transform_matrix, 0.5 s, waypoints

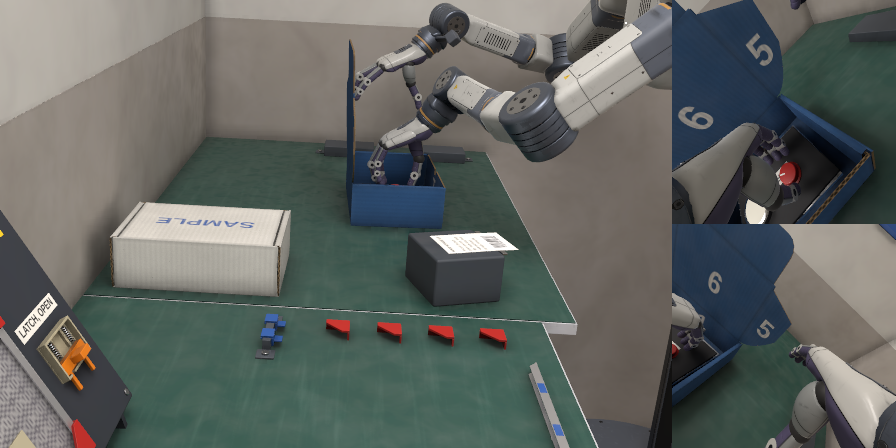R 545 -327 161, 14 3 -99, 97 22 14, 96, tips 15 -27 115, 21 120 116, 4 120 116, -13 121 112, -28 115 94. L 523 -125 46, 0 0 -100, -98 20 0, 42, tips 15 -18 125, 21 -75 125, 4 -76 126, -12 -76 122, -27 -77 110. Camera 615 1524 520, 2 -94 -33, -100 -3 5
right matrix: -0.219 0.966 0.137 0.545 0.976 0.217 0.032 -0.327 0.002 0.140 -0.990 0.161; gripper: 0.096; thumb: 0.015 -0.027 0.115; index: 0.021 0.120 0.116; middle: 0.004 0.120 0.116; ring: -0.013 0.121 0.112; little: -0.028 0.115 0.094
left matrix: -0.203 -0.979 0.001 0.523 -0.979 0.203 -0.002 -0.125 0.001 -0.001 -1.000 0.046; gripper: 0.042; thumb: 0.015 -0.018 0.125; index: 0.021 -0.075 0.125; middle: 0.004 -0.076 0.126; ring: -0.012 -0.076 0.122; little: -0.027 -0.077 0.110

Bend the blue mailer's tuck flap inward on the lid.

right matrix: -0.219 0.966 0.136 0.555 0.976 0.217 0.032 -0.280 0.002 0.140 -0.990 0.234; thumb: 0.015 -0.015 0.122; index: 0.021 0.097 0.125; middle: 0.004 0.101 0.125; ring: -0.013 0.101 0.121; little: -0.028 0.096 0.107
left matrix: -0.395 -0.919 0.006 0.521 -0.919 0.395 -0.008 -0.100 0.006 -0.009 -1.000 0.106; gripper: 0.043; thumb: 0.015 -0.017 0.125; index: 0.021 -0.076 0.125; middle: 0.004 -0.077 0.126; ring: -0.012 -0.075 0.122; little: -0.028 -0.077 0.110
